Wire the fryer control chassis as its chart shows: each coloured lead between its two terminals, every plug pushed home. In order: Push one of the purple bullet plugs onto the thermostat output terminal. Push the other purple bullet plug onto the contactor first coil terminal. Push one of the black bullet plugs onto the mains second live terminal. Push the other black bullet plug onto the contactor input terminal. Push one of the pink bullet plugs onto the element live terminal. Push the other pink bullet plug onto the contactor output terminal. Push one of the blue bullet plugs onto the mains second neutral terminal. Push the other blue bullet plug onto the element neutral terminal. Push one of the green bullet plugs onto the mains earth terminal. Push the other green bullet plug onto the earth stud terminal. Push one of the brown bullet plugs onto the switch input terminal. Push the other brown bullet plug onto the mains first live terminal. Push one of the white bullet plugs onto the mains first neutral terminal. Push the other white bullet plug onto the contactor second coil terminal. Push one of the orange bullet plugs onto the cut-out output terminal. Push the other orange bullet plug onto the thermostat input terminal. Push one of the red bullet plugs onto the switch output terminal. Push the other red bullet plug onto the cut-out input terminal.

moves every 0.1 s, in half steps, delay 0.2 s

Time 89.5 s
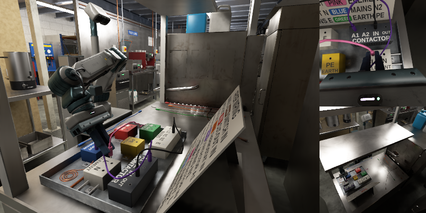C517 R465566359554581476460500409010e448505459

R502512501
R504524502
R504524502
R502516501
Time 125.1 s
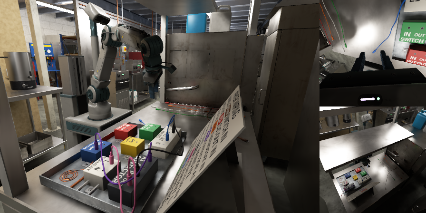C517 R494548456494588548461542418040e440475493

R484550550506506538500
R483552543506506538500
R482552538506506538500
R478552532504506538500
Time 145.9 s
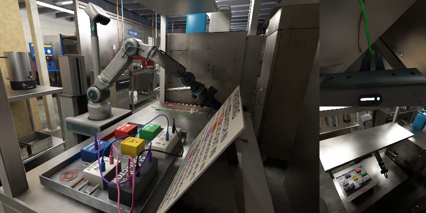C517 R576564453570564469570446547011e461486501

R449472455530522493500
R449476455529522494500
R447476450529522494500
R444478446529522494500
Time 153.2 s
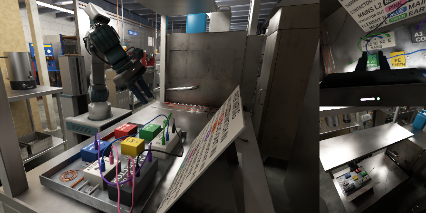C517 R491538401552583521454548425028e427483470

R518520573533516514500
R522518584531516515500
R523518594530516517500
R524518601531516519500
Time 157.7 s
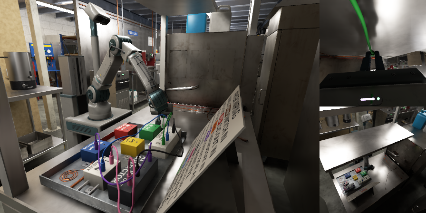C517 R508576479517567573401511513011e449484484

R492446463468494482500
R489446459468492482500
R489444455468494484500
R486444446467494486500
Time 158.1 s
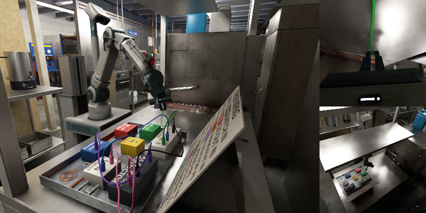C517 R506566472522578558403524505011e439475493

R482444440466492488500
R480442432466490488500
R477442424466490488500
R473446418465492490500
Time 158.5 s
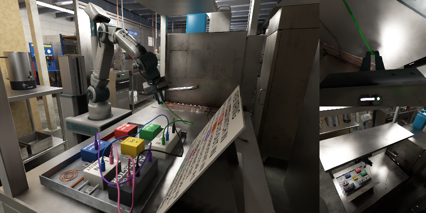C517 R502554459528588539406533493011e431470498

R469452412464492491500
R469458407464490491500
R469470405466490492500
R469480403465490494500
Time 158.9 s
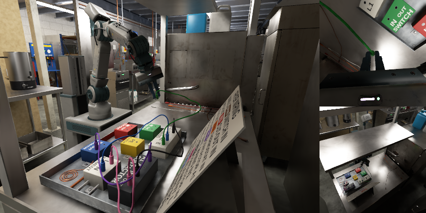C517 R496543441532593518409536477011e426468500

R469492405464490496500
R470504410463490498500
R470516414463490498500
R473526418462492500500
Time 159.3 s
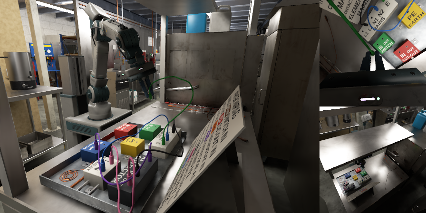C517 R489541421535594496413531461011e425468498

R474538421462492500500
R477546424463490502500
R479558430463492502500
R481566438465492503500
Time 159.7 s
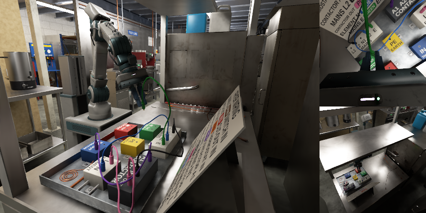C517 R484549404536590474416518448011e425470495

R485566453470494503500
R490560466476496504500
R494548481481496502500
R497534492488498503500
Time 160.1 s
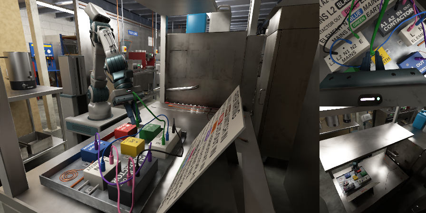C517 R480563392535582456419503442011e426472489

R499516497
hold
hold
R499500502
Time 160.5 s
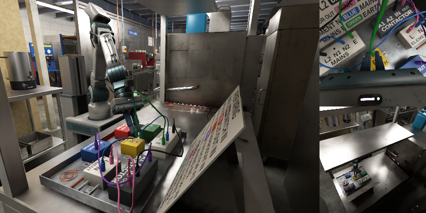C517 R480566392534581453419500441011e427473488

hold
R500500500
hold
hold
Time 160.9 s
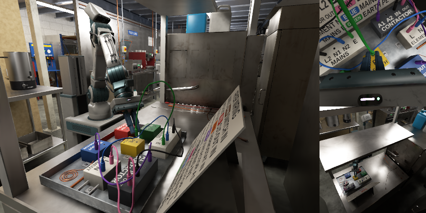C517 R480566392534581453419500441011e427473488

hold
hold
hold
hold
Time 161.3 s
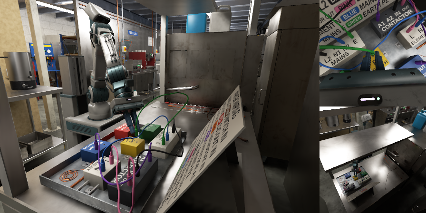C517 R480566392534581453419500441011e427473488

hold
hold
hold
hold
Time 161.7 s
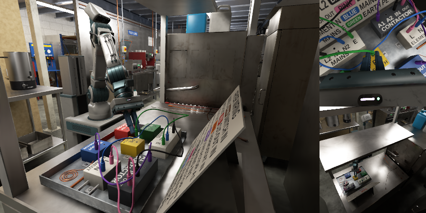C517 R480566392534581453419500441011e427473488

hold
hold
hold
hold
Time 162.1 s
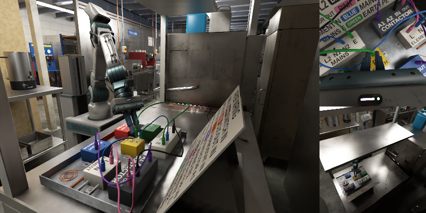C517 R480566392534581453419500441011e427473488

hold
hold
hold
hold
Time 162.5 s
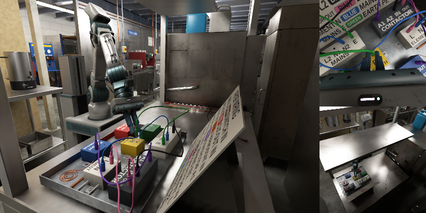C517 R480566392534581453419500441011e427473488

hold
hold
hold
hold
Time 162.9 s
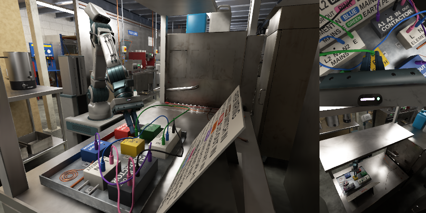C517 R480566392534581453419500441011e427473488

R489500504
R481500506
R484506506
R496516503
R505518498
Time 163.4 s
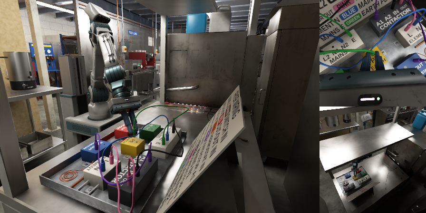C517 R477567393535581453419500441011e425472488

R508514497
R512508499
R514506498
R510502498
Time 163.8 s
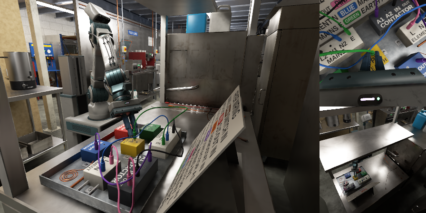C517 R479570393534581453419500441011e426473487

hold
hold
hold
hold
R498500499
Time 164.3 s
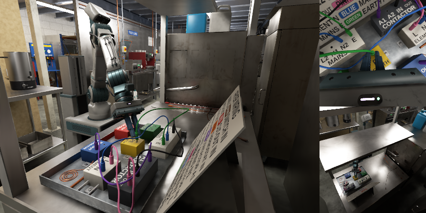C517 R480570392534581453419500441011e427473486

R498502499
R498506499
R500512500
R500516500
R500516500
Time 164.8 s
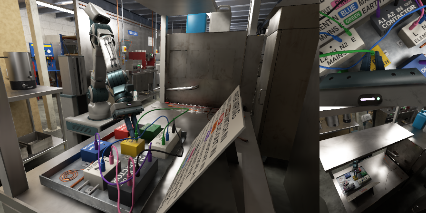C517 R480571392535581453419500441011e427474486

hold
hold
hold
R500520500
R500530500
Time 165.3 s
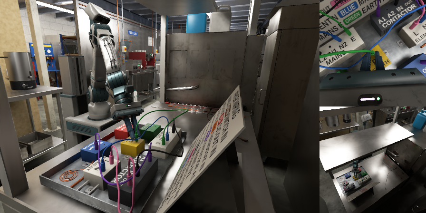C517 R480572392535580452419500441011e427474485

R500530500
hold
hold
hold
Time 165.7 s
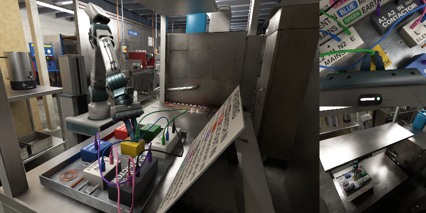C517 R480573392535580451419500441011e426474484

R500512500502500501500
R500504500500500500510
R500502500
hold
hold
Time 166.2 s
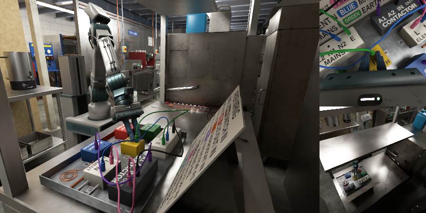C517 R480574392535580451419500441021e426474484

R499496502
R492482512
R485462522
R481438535505502498500
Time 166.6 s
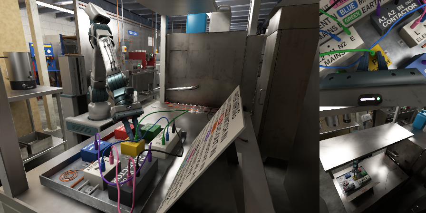C517 R479571394535580451419500441021e425473486

R485424544512504495500
R501420558520506492500
R518426569526508488500
R538440576530510488500
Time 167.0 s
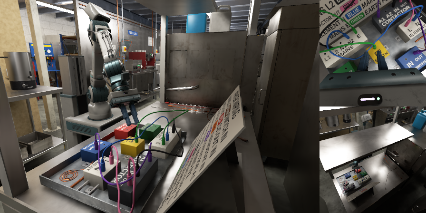C517 R478555404538582458417509445021e420467498

R553454583534510490500
R565470585536512491500
R570482585536512491507
R574494585536512491500
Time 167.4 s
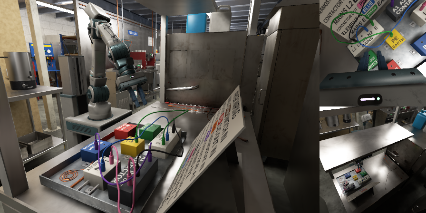C517 R489546421541587475414528457021e418465506

R577502584535512492500
R578510582532510493500
R576516581531510495500
R576516581530510497500
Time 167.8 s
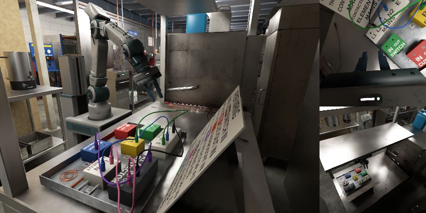C517 R503547437544589490413540471028e422466506

R576518581530510497500
R574522581528510498500
R572522580528510498500
R573522582529510501500
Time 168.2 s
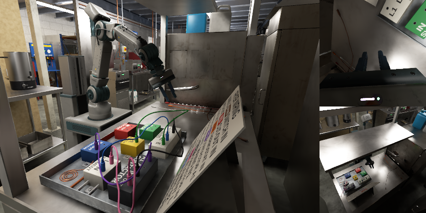C517 R519551454546589506412546487028e429468505

R572524581529508501500
R572524581529508501500
R570524581530510501500
R571524583530510503500
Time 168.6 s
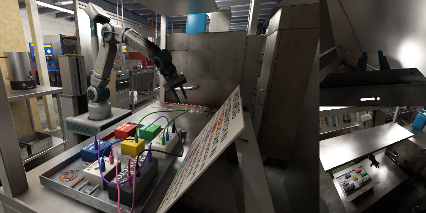C517 R535556471546586521412547503028e438472503

R572524581531510504500
R572526581530510506500
R571528579532510507500
R571526579532508507500
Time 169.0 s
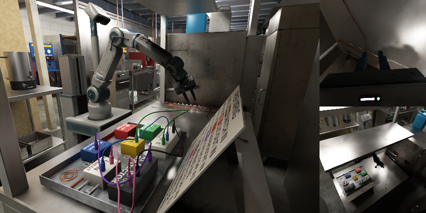C517 R550561488545581536411541520028e450478501

R571526579532508507500
R572528577531508509500
R572528580531508510500
R572528577531508510500
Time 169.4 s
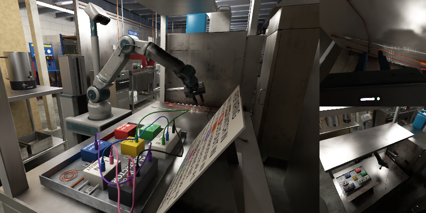C517 R567568507543573554410527535028e463488500

R571528579531506510500
R568528575528506511500
R564530574524504510500
R553528566521504508500
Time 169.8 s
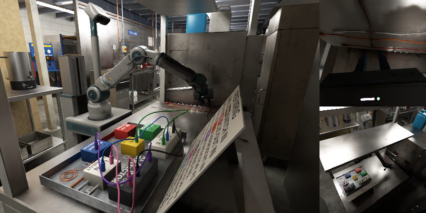C517 R581573522540565565410512543028e477502500

R542528551516504508500
R527522535513502506500
R514518522508502502500
R506510510504500500500
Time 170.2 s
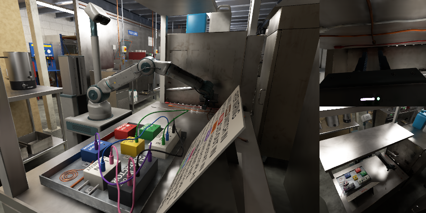C517 R590579533537559572411501545028e486515503

hold
R500502500500500500500
hold
hold
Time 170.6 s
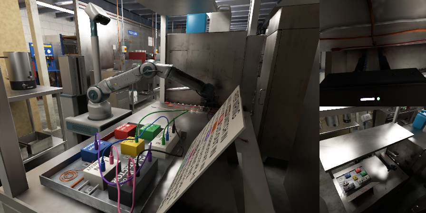C517 R591581534537557573411500546028e486517503

R504510515500494500494
R505522531500488500500
R506530534500488500500
R506528525500492500500
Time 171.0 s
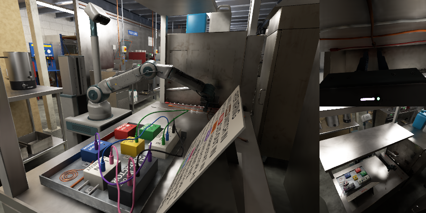C517 R591583538534557574409500542022e488520504

R504524515
R504522511
R502514505
hold
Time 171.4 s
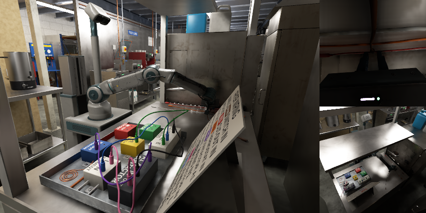C517 R592588542531557576408500538022e491525506

hold
R500502500500500500478
hold
hold
hold
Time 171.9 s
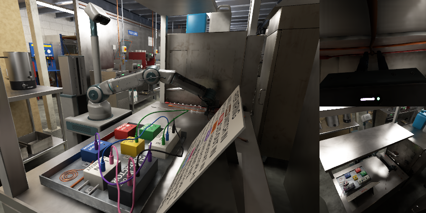C517 R592589542531557576408500538011e491526506

hold
hold
R498480499498500499500
R489458495495500497500
R460444485485500495500
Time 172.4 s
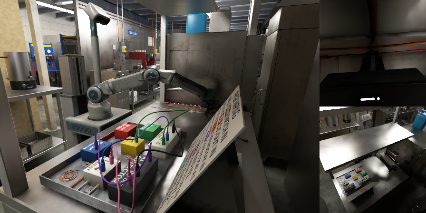C517 R592586542532558575408501538010e491525506

R431446473477498493500
R409450472473496491500
R401460474472496493500
R396466476470496494500
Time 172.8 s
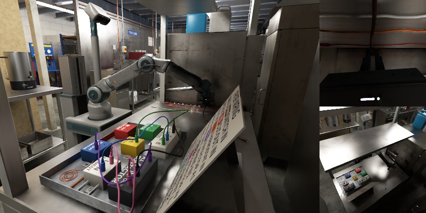C517 R577575537535567566408512536010e479502506

R396466476468494493500
R396466476465494494500
R395468473462492495500
R396470467462492495500
